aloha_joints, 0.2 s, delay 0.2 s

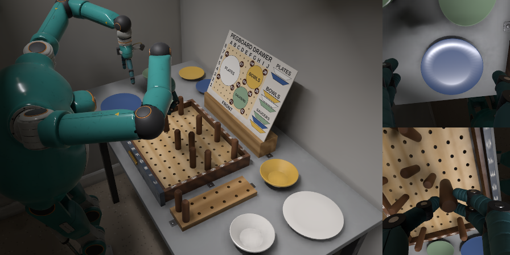R joints 96 51 -62 102 -80 101 78, 429 -103 216, -1 -1 -100, -100 8 1, 15, tips 0 -16 145, 12 17 146, -12 16 147. L joints 94 91 -80 121 -77 83 -41, 374 316 165, 0 0 -100, 0 -100 0, 126, tips 0 75 145, 12 -74 147, -12 -74 147. Torso joints 481. Base. Camera 199 -1130 974, 24 74 -62, 95 -32 -2
[1.643, 1.594, -1.392, 2.112, -1.338, 1.452, -0.708, 1.00, 0.000, 0.075, 0.145, 0.012, -0.074, 0.147, -0.012, -0.074, 0.147, 1.677, 0.884, -1.078, 1.782, -1.400, 1.770, 1.363, 0.12, 0.000, -0.016, 0.145, 0.012, 0.017, 0.146, -0.012, 0.016, 0.147, 0.481, 0.000, 0.000, 0.000]

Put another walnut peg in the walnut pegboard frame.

[1.644, 1.595, -1.391, 2.113, -1.338, 1.453, -0.707, 1.00, 0.000, 0.075, 0.145, 0.012, -0.074, 0.147, -0.012, -0.074, 0.147, 1.616, 0.786, -1.134, 1.785, -1.500, 1.691, 1.300, 0.00, 0.000, 0.002, 0.137, 0.012, 0.003, 0.141, -0.012, 0.002, 0.142, 0.481, 0.000, 0.000, 0.000]
